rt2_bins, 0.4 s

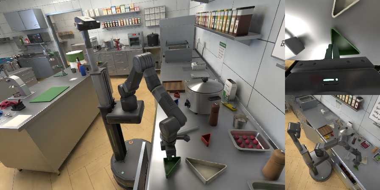R 400 -493 38, 0 0 -100, 15 -99 0, 3. Base. Camera 398 -993 715, -18 86 -48, 98 14 -11

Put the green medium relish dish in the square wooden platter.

0 121 131 171 127 129 147 255 128 128 128
